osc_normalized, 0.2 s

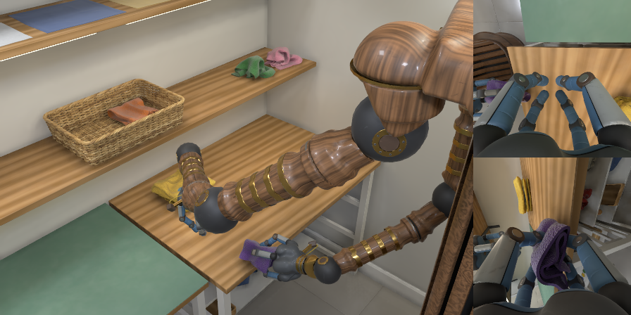R 529 66 46, 92 0 -40, -28 71 -65, 28, tips 0 -29 179, 16 1 178, 1 18 178, -28 2 179. L 713 163 129, -14 0 -99, 70 71 -10, 28, tips 0 24 179, 24 0 179, 0 -24 179, -24 0 179. Base. Camera -210 918 1196, 59 -59 -55, -72 -69 -3

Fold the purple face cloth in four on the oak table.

[0.016, -0.004, 0.007, 0.000, 0.000, 0.000, 0.72, 0.000, 0.000, 0.000, 0.000, 0.000, 0.000, 0.000, 0.000, 0.000, 0.000, 0.000, 0.000, 0.006, 0.009, 0.000, 0.000, 0.000, 0.000, 0.71, 0.000, 0.000, 0.000, 0.000, 0.000, 0.000, 0.000, 0.000, 0.000, 0.000, 0.000, 0.000, 0.000, 0.000, 0.000]
